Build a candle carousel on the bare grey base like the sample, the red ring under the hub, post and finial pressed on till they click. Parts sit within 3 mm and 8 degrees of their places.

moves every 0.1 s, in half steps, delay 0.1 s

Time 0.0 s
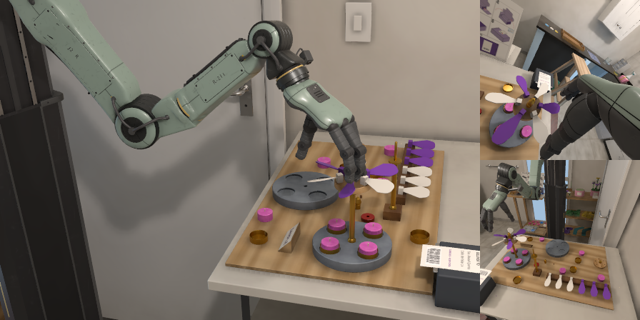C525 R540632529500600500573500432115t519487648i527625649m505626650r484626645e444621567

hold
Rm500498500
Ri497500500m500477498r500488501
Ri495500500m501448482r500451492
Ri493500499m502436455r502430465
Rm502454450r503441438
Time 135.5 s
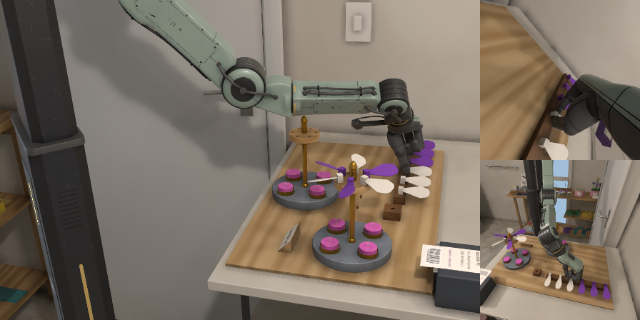C525 R602681619521597493533500595001t520541649i522569650m508553589r487548579e500612596

R496468500t501510497i501491497m500500496r500500496
R481450496500498500500m500500496r500500497
R467436492500496500500t501509498m500500496r500500497
R453430488500496500500m500500496r500501497
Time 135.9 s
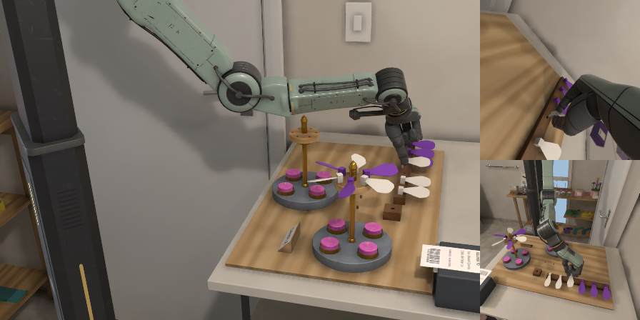C525 R601675618522597493532500595000t519542648i522568650m508552584r487549574e497614596

R444428488500496500500
R437428486500496500500m500500496r500501497
R434426485500494500500
R429430483498494501500m500501497r500501497
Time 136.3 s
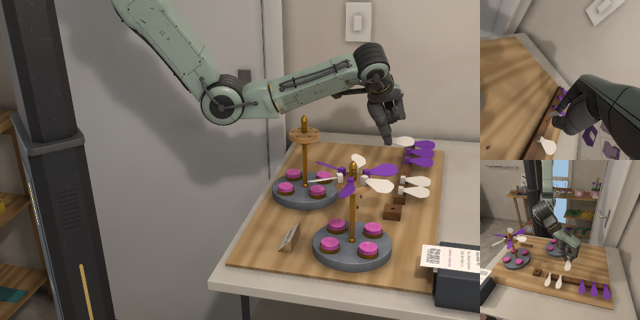C525 R587657615524597494529499596000t519542648i522568650m508552579r487550570e488621595

R423436483498494501500
R415446481500494500500
R410456479500492500500m500501499r500501499
R405468477500492500500
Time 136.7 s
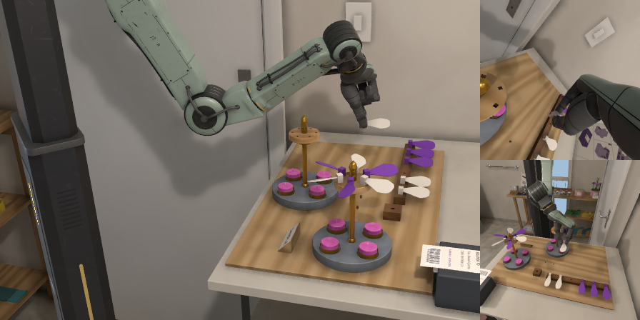C525 R569643611526596494524499597000t519542648i522568650m508554577r487551568e478626593

R403478476501492502500
R408488480499492503500
R420496482498494501500
R444500488500496500500
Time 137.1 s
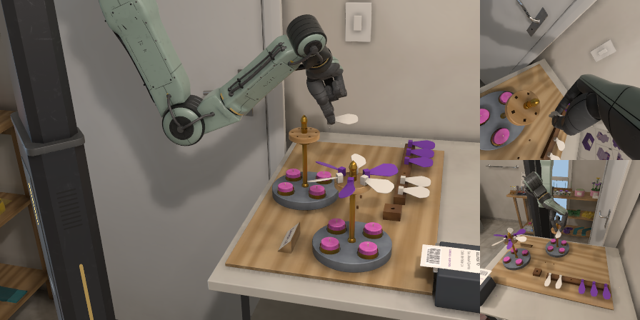C525 R549639606527596495519499598000t519542648i522568650m508554576r487551567e466631592

R467502493501496502500
R489502498
hold
hold
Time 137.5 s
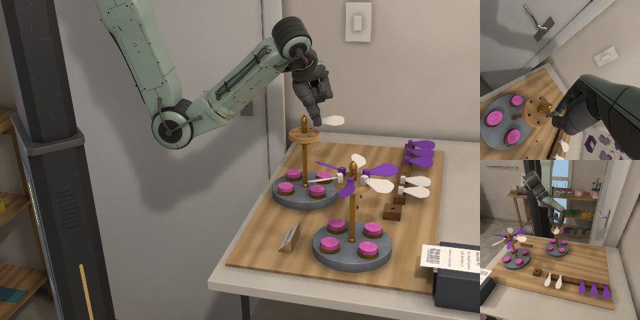C525 R543639605527596496517499599000t519542648i522568650m508554576r487551567e459633592

hold
hold
R500502500501504502500
R500506500503508501500
